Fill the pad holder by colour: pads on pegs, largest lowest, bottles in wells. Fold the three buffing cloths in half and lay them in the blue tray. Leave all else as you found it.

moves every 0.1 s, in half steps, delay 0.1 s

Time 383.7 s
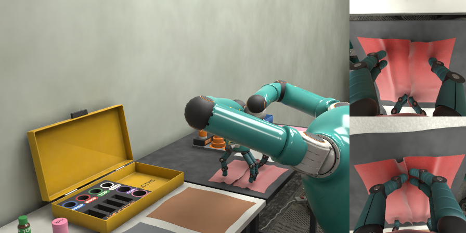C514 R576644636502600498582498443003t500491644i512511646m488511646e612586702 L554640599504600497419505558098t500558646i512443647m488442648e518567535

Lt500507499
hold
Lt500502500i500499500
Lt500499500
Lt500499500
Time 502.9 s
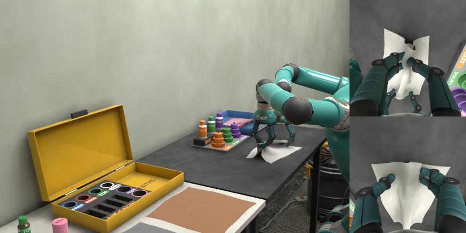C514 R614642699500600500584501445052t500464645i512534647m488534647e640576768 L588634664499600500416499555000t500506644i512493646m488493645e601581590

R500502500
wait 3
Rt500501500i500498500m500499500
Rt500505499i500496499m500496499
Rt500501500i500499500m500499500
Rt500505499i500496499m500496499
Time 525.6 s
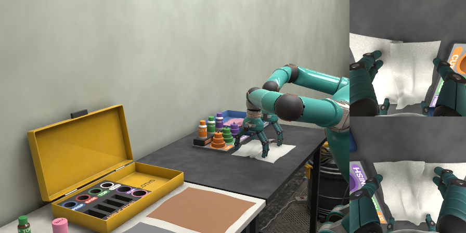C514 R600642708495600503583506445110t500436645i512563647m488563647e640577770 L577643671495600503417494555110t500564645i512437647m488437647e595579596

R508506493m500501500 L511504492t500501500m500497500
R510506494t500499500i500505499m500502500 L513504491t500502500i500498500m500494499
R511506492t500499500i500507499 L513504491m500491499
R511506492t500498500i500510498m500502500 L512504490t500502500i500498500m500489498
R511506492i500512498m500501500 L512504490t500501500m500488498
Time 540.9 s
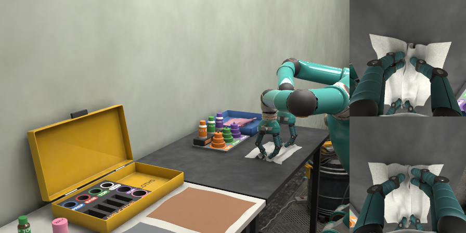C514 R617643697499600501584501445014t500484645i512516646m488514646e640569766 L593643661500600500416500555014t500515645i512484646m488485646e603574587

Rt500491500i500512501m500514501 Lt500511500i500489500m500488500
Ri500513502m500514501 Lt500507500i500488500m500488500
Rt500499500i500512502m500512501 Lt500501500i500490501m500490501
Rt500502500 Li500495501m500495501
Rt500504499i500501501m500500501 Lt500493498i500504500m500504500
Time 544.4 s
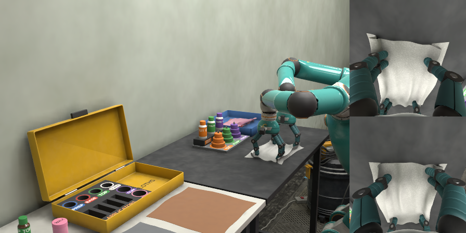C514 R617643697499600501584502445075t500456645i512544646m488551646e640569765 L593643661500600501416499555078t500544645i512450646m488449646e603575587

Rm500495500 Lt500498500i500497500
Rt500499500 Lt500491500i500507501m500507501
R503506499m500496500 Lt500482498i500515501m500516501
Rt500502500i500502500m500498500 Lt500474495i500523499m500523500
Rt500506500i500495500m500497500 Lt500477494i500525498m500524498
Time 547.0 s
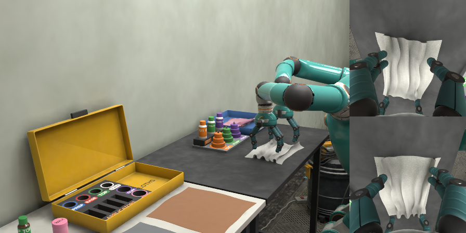C514 R615636696505600497584494445089t500446646i512553647m488552647e640568766 L591636662506600496417507555087t500552646i512448647m488448647e600570590

R485498495497500496500 L495500502497500496500
R487500496497500496500 L496498503497500496500
R487500496497500496500 L496498504496500494500
R485498495497500496500 L494500504
R487498496496500496500 L496500504497500496500e489496508
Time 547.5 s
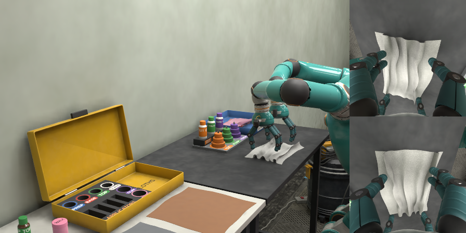C514 R612636694509599494583489446089t500446646i512553647m488552647e639570764 L590636663510599494417512554089t500554646i512448647m488447647e598566594

R487500494496500496500 L496498503497500496500
R487500496498500495500 L494500504496500494500
R485498495498500495500 L493498505496500494500
R485498495497500496500 L494498504497500496500
R487498496497500496500 L496498503497500496500
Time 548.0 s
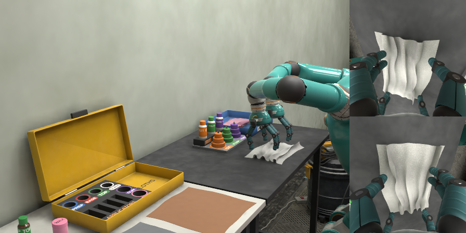C514 R608635693514599491583484446089t500446646i512553647m488552647e638572762 L589636664515599491418517554089t500554646i512448647m488447647e596564597

R488502496497500496500 L496502503497500496500
R493510496 L496510503
R498518499 L500518500e495510502
R500520500 L501522498
R500520500 L501520498
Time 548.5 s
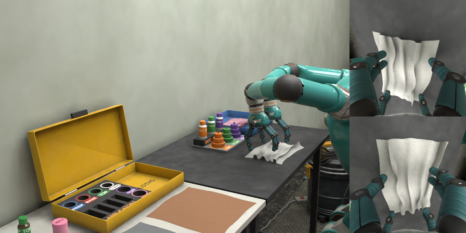C514 R606638692516598490582481446089t500446646i512553647m488552647e638575760 L588638664516598489418520554089t500554646i512448647m488447647e594564599

R500516500 L499514502
R500512500 L500512500
R500510500 L500510500
R500508500 L500508500
hold
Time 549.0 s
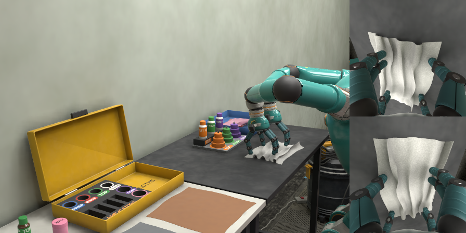C514 R606641692516598490582482446089t500446645i512553647m488552647e637577760 L588641664516598490418519554089t500554646i512448647m488447647e594565599

hold
R496506503 L497506501t500501500
R494506504 L495506502
R490504506t500499500 L493504505t500502500
R489504508t500497500 L490504506t500503500
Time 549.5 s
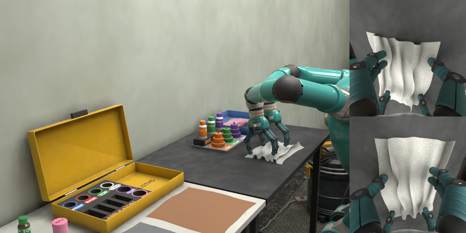C514 R605641692515598490582482446087t500448645i512553647m488552647e637577760 L588641664515598490418518554087t500552645i512448647m488447647e594565599

R487504509 L487506507t500505500
R484504510t500493500 L487506509t500507500
R483504512t500493500 L484504510t500510500
R483506512t500492500 L481504511t500511500
R482506513t500492500 L483506512t500512499
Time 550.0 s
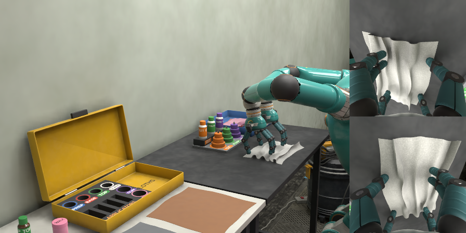C514 R603641694515598490582482446086t500450646i512553647m488552647e637577760 L585641666516598490418519554084t500549646i512448647m488447647e592564602

R482506513t500491500 L483506512t500512499
R482506513t500490499 L481506511t500513499
R482506513t500490499 L481506511t500513499
R481506515t500490499 L481506511499500497500t500513498
R482506513t500491499 L481506511t500513498
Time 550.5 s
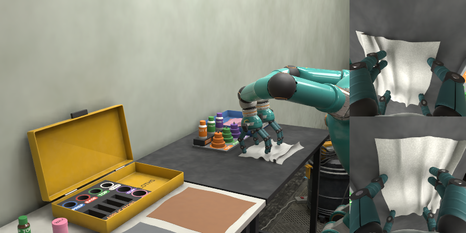C514 R599641696515598490582482446088t500447646i512553647m488552647e637578760 L581641668516598490418519554087t500552646i512448647m488447647e590563605

R480506513t500491499 L480506513t500513498
R480506513 L483506512
R482506513 L483506512
R483506512 L481506511
R483506512 L481508511t500508499
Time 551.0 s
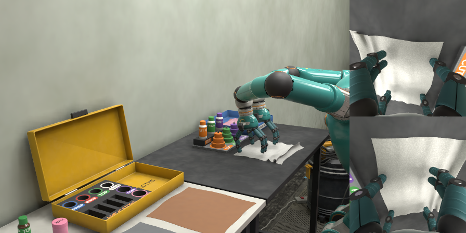C514 R595641699515598490582482446091t500444646i512553647m488552647e637578759 L578641671516598490418519554092t500556645i512448647m488447647e588562608

R485506513t500494499 L484508510
R486506511 L487506509t500508499e494492517
R487506509t500495499 L487506507
R489506508t500495499 L488506505
hold
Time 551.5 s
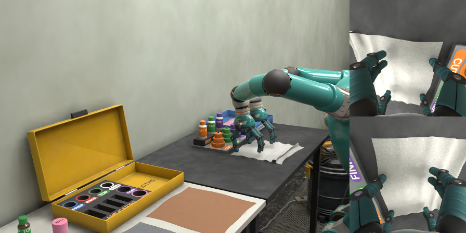C514 R592641701515598490582482446091t500445645i512553647m488552647e637579758 L575641673516598490418519554091t500555645i512448647m488447647e587561611

Lt500508500
Rt500495500 Lt500507500
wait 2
R496500504 L496502503t500507499
R496494503t500498500 L497496501t500504500i500501500
R502486501t500505500i500497500m500498500 L498488499498500499500t500496500i500503500m500503500
R512482499500500500500t500503500i500501500m500501500 L507484495500500500500t500494500i500501500m500501500
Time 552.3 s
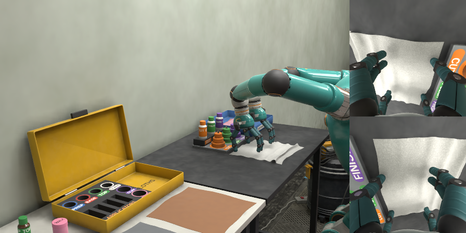C514 R591641701516598490582482446093t500442645i512553647m488552647e637579758 L574641673516598490418519554094t500559645i512448647m488447647e587561611

R529484496503500504500t500507501i500497500m500497500 L520486487503500504500t500493500i500503500m500503500
R547490492504500506500t500500501i500501500m500501500 L530490479504500506500t500500499i500501500m500500499
R560498492504500506500t500504500i500497500m500497500 L540496473504500506500t500499500i500499500m500499500
R566504493504500506500t500500499i500499500m500500499 L544502471504500506500t500501500i500499500m500499500
R565508490504500504500t500503500i500497500m500497500 L544508471504500506500t500499500
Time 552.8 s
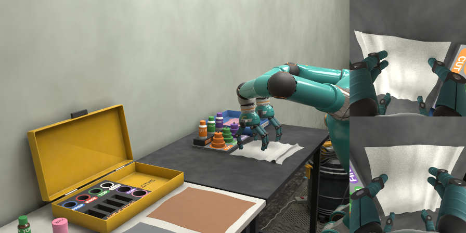C514 R601637700512599492583486446086t500448646i512551647m488551647e638574764 L580638669512599492417515554087t500553645i512450647m488449646e591563603

R558512491504500504500t500499500i500501500m500501500 L539514475504500504500t500499500m500501500
R544516493503500504500 L528518480503500504500
R529518496501500503500 L518518487503500504500
R513516500502500501500 L510516494
R504512500 L504512497
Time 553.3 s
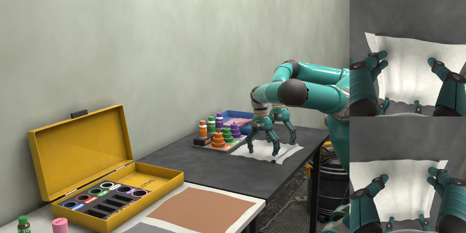C514 R614641698507600496583492446085t500449646i512551647m488551647e640572769 L589641663507600495417509555086t500552645i512449647m488449646e597567594

R500510500 L500510500
R498508499
Rt500499500 L500506500
hold
hold
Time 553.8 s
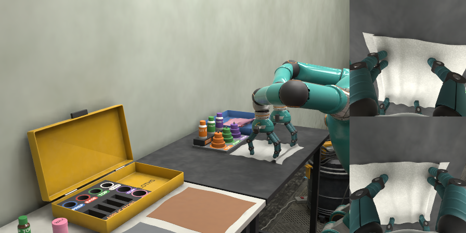C514 R615643699506600497583493445085t500449646i512551647m488551647e640573768 L589643663506600496417507555086t500552645i512449647m488449646e598568594

hold
L501506498i500501500m500501500
R501506498t500505500i500496500m500496500 Lt500495500i500504500m500505500
Rt500512500i500491500m500491500 L502506496t500488500i500509500m500509500
R504506497t500523498i500483499m500483499 L504506497t500478499i500516500m500516500
R507504495t500532495i500478498m500478498 L507506495t500469496i500522498m500522498
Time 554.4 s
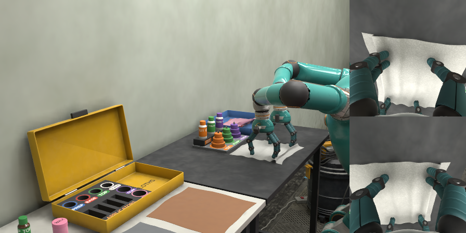C514 R614643699505600497583494445077t500451645i512545647m488545647e640572768 L589643663506600497417507555077t500549645i512455647m488455646e598568593

R510504494t500529495i500481498m500481498 L510506494i500518498
R507504495t500489501i500508500m500508500 L508506493t500507501i500492500m500493500
R504502497i500514501m500514501 L504502496t500521503
R504500497t500490503i500504501m500504501 L504502497t500513503i500496501m500496501
R501504498t500488501i500503500m500503500 L501506498t500517502i500497500m500496500
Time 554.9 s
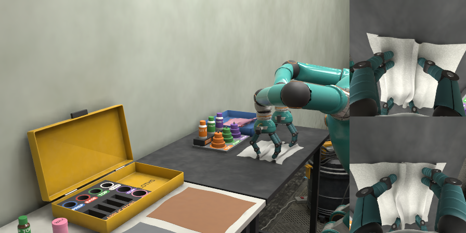C514 R617643697506600496584493446057t500466644i512539646m488539646e640573768 L592643662507600496417508555054t500532644i512461646m488461646e599568592

R500504500t500493501i500499500m500499500 L500506500t500514502i500501500m500501500
R501504498t500492501 L501506498t500515502m500499500
R501506498t500497501 L501508498t500512502i500502500m500502500
R501506498t500504500i500497500m500497500 L500508500
R501506498t500511499i500492499m500492499 L500508500t500499501i500503500m500503500
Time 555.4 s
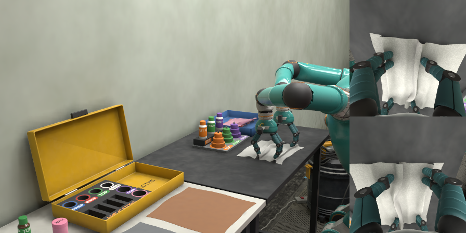C514 R617643697506600497583493445059t500462645i512538646m488538646e640572767 L593643661506600496417507555057t500536645i512462646m488462646e600569591

R504506497t500521496i500485498m500485498 L501510498t500487498i500510499m500510499
R506506496t500530491i500479495m500479495 L504510497t500476494i500518497m500517497
R506504496t500525492i500481496m500481496 L507508495t500471491i500522495m500522495
R504500496t500488504i500505502m500505502 L508506493t500475492i500517496m500517496
R504500496i500512504m500512504 L504502496t500515505i500492503m500492503
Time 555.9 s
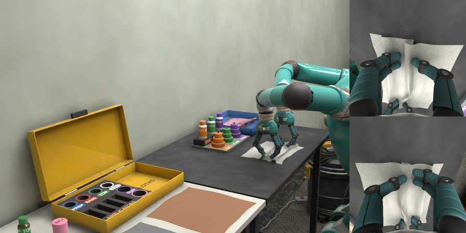C514 R618644696507600496583492445008t500491638i512516642m488516642e639573767 L593644661507600496417508555013t500512639i512482643m488482643e600569591

R504500497 Lt500523508i500486504
R497502501t500487503 Lt500523507i500486504m500486504
Rt500489502 Lt500518504i500494501m500495501
Rt500489502 L494504504t500517504i500498500
Rt500488503 Lt500518504
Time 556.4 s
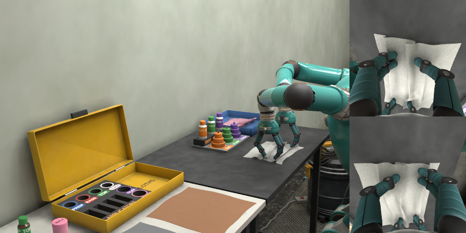C514 R619643695507600496584492446038t500474644i512529647m488529646e639572767 L594644660507600496417509555035t500523643i512470647m488470647e601569590

Rt500488503 Lt500518504
Rt500488503 Lt500519503
Rt500488502 Lt500520503
Rt500488502 Lt500520503
Rt500488502 Lt500520503
Rt500488502 Lt500520502
Rt500499501i500498500m500498500 Lt500505502i500501500m500502500
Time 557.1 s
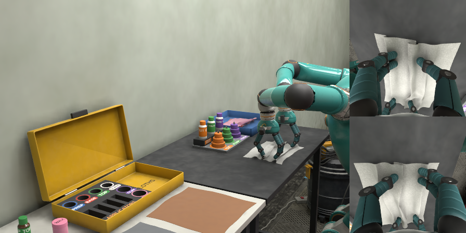C514 R620643695506600496584493446041t500471645i512529647m488529646e639572767 L595643660507600496417508555040t500528645i512470647m488471647e601569590

R492508507t500508499i500493499m500493499 L491508504502498501500t500494499i500506499m500506499
R491508509t500517495i500486497m500487497 L490510506t500485496i500512497m500512497
R495508506t500525491i500479494m500479494 L494508504499500502500t500478492i500519495m500519494
R498506504t500518494i500485496m500485496 L497506501t500477491i500519494m500519494
R496500503t500490505i500506503m500505503 L497502501t500508505i500497503m500496503
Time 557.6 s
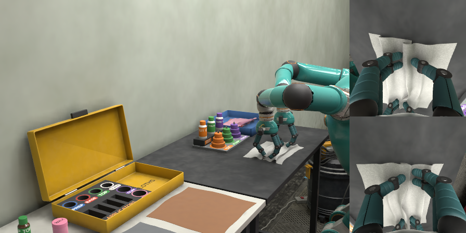C514 R618644696507600496583492445004t500492639i512513643m488513643e639573767 L593644661505600496417507555008t500510640i512485643m488485643e600569591

Rt500488507i500508504m500508504 Lt500506505i500496503m500498503
R495500502501500503500t500494504i500503503m500504503 L496500503t500498501i500502501m500505500
R494502504t500503500i500495499m500496499 Lt500490497i500510497m500510497
R494504504t500508497i500490497m500491497 L495504502t500492497m500509497
R494504504t500514494i500485495m500487495 L495502502502500501500t500492497i500508498m500508498
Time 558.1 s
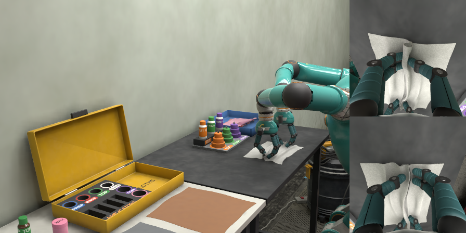C514 R617644697506600497584493446010t500488643i512516646m488515645e640573767 L592644661506600496416507555000t500507641i512489644m488489644e600569591

R496502504t500511495i500489496m500490497 L496502504t500496499i500505499m500505499
R496502503t500510496i500490497m500491498 L496502503t500494498i500506498m500507498
R496502503t500508497i500492498m500493498 L496502503i500506498m500507498
Rt500506498i500494498m500494498 Lt500495499i500505499m500506499
Rt500504499i500495499m500496499 Lt500497499m500505499
R497502501t500501500i500497500m500498500 Lt500498499i500504499
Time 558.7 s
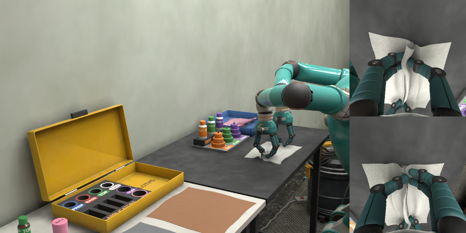C514 R617644697506600497584493446000t500494642i512509644m488509644e640573768 L592644661505600497417506555000t500506642i512489645m488489645e600569591

Rt500499501i500499500m500499500 Lt500500501i500503500m500503500
Rt500498502i500500501m500500501 Lt500501501i500501500m500502500
Rt500497502m500501501 L496504503t500502502i500500501m500501501
Rt500497502i500501501 Lt500503502m500500501
Rt500498501i500500501 Lt500501501i500501500m500502500
Rt500498501 Lt500498499i500504499m500505499
Rt500501500i500498500m500498500 Lt500495498i500506498m500507498
Rt500504499i500495499m500495499
Rt500507497i500494498m500494498 L497504501500500500500i500506498
Ri500493498m500494498 Lt500495498m500507498
Rm500494498
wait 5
R497498501 L497498501
R497492501 L497494501
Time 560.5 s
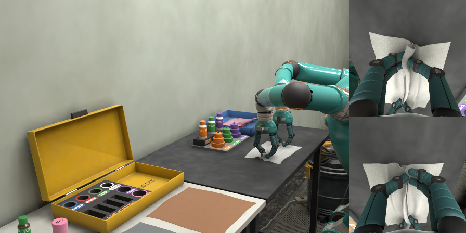C514 R617644697506600497584493445000t500494643i512509646m488509646e640573768 L592644662506600497417507555000t500507643i512490645m488489646e599569592

R497488501 L497488501i500506498
R500486500t500507497 L500484500
R502486501 L502484501m500506498
R500486500 L500486500t500494498i500506498
R500486500 L500486500
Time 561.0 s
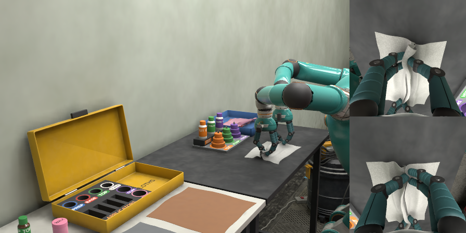C514 R616641698505600497584494446000t500494644i512508646m488508646e640571768 L591641662505600497417506555000t500507643i512490646m488491646e600569591

R500486500i500494497 L500486500
R500484500m500494497 L500486500t500493497i500507498m500507498
R500484500m500494498 L500486500
R500486500i500494498 L500486500m500507497
R500490500 L500488500t500492497i500507497
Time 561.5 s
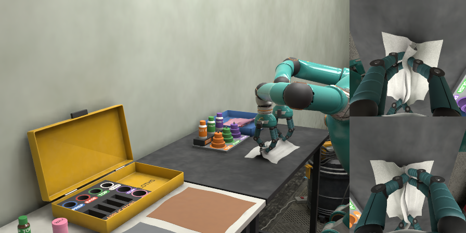C514 R616636698505600497584494446000t500494644i512508645m488508646e641569768 L591637662505600497417506555000t500507644i512490646m488491646e601569591

hold
R500498500
Lm500507497
Li500508497
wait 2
R499486502 L500486500
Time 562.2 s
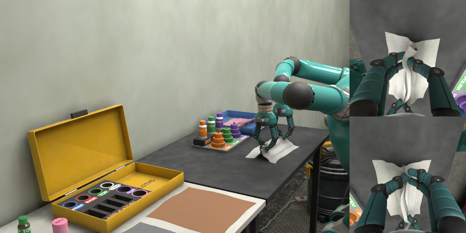C514 R616635698505600497584494446000t500494644i512508646m488508646e641568768 L591635662505600497417506555000t500507644i512490646m488491646e601569590

R497468501 L499468502
R497450501 L499450502
R497438501 L497438501
R498432504 L496432503
R497432505 L499432506
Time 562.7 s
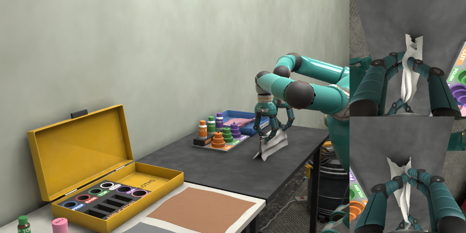C514 R616623698505600497584494446000t500494644i512508646m488508646e642563768 L591624662505600497417506555000t500507644i512490646m488491646e601568590

R501436516 L502434514
R504440529 L504440527
R506454546502500501500 L509456545500500500500
R512470557504500502500 L513470558503500504500
R514482565503500504500 L516480566
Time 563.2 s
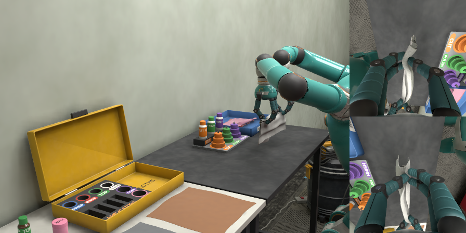C514 R616608706505600497584494445000t500494644i512508646m488508646e646556772 L592609669505600497416506555000t500507644i512490646m488491646e597562596

R515488568503500504500 L516486566503500504500
R515490568503500504500 L517490569503500504500
R513490567503500504500 L518490567503500504500
R513490567503500504500 L518490567503500504500
R513490567504500502500 L516490566504500504500
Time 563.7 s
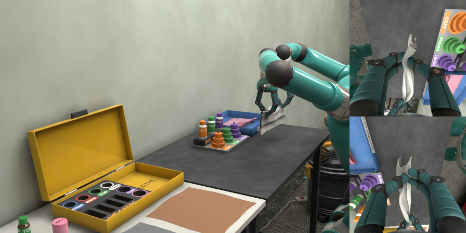C514 R620605724501600499584499445000t500494644i512508646m488508646e655554787 L596605687501600499416501555000t500507644i512490646m488491646e590553612

R515490568504500502500 L516490566
R515490568503500504500 L516490566504500502500
R515490568503500504500 L518490567503500504500
R513490567503500504500 L518488567504500504500
R513488567503500504500 L516488566504500504500
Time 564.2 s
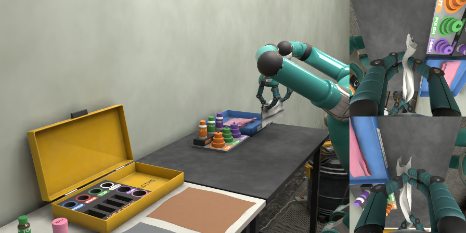C514 R624602742498600502584503445000t500494644i512508646m488508646e666555801 L601602706497600501416497555000t500507644i512490646m488491646e586547630

R513490567504500502500e549498536 L514490565503500504500e504476563
R507490566504500502500 L509490567503500504500
R500492567504500504500 L502492568503500504500
R485496566504502504500 L486496564504500504500
R471498562503500504500 L472498560504500504500
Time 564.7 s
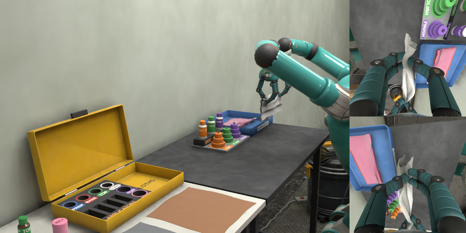C514 R626600761494600504584507445000t500494644i512508646m488508646e678555810 L602600724494600503417493555000t500507644i512490646m488491646e586542648

R461500556503500504500 L460500554504500504500
R456500552504500504500 L454502551504500504500
R451502549504500506500 L451502549504500504500
R449502548504500506500 L451502549502500505500e504504536
R451502549504500504500 L452502547502500505500
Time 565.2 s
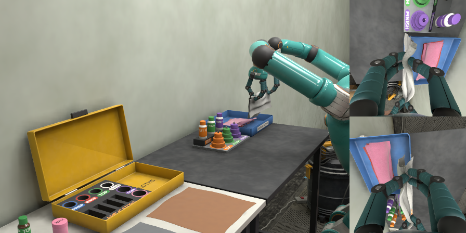C514 R614600775491599506583511446000t500494644i512508646m488508646e679559813 L591600738490599507417488554000t500507644i512490646m488491646e586544660

R453502550504500504500 L453500548504500506500
R451502549504500506500 L452502547504500504500
R452502547504500506500e487502494 L452502547504500504500
R451502549504500504500e485500490 L451502549504500506500
R451502549504500504500 L453502550504500506500
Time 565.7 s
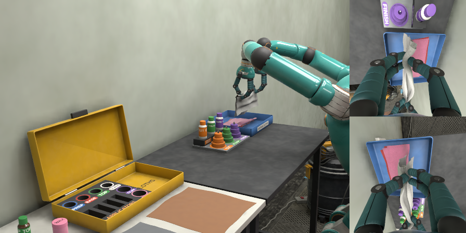C514 R601600789487599509583516446000t500494644i512508646m488508646e675561811 L577600752486599509417484554000t500507644i512490646m488491646e587546671

R451504549504500506500 L451504549504500504500
R451502549504500506500 L452502547504500504500
R452502547504500506500 L454502546504500506500
R454504546 L454502546504500506500
R459508542504500504500 L457506541504500506500
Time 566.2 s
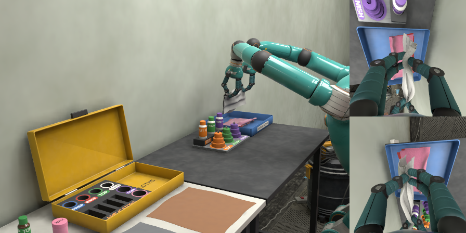C514 R587601802482598512582521447000t500494644i512508646m488508646e669562807 L564601765482598512418479554000t500507644i512491646m488491646e589551684

R464510536505500507500 L464510536504500506500
R470514528 L470516528504500506500
R478518522503500504500 L479518521504500504500
R485520513503500504500 L487518513503500504500
R493518505503500504500 L492518507503500504500
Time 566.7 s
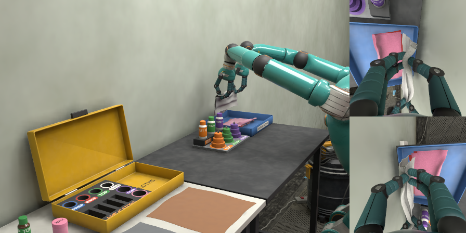C514 R579605810479597514581525447000t500494644i512508646m488508646e664565804 L556605773478597515419474553000t500507644i512491646m488491646e593557694

hold
R500502500501500503500
hold
L500500500
hold
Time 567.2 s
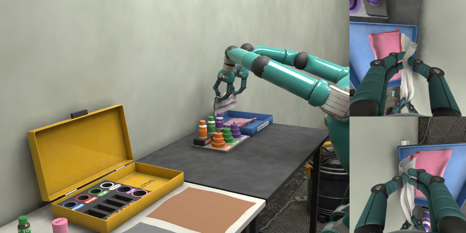C514 R578606810477596515581528448000t500494644i512508646m488508646e664566805 L555607773477596515420472553000t500507644i512491646m488491646e592558694

hold
hold
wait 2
R500510500 L500510500
R500520500 L500520500
R502526501 L500526500
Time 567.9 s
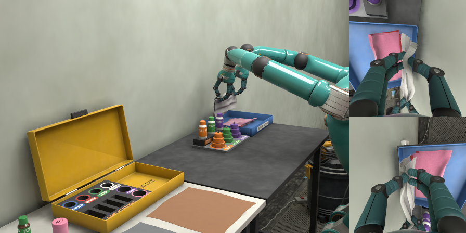C514 R578608810477596515581528448000t500494644i512508646m488508646e664567805 L555608773477596515420472553000t500507644i512491646m488491646e592559693

R503528499501500503500 L503528499501500503500
R503528499 L504528497
R503528499 L504528497
R506528496502500501500 L505528498502500501500
R509528496 L506526496
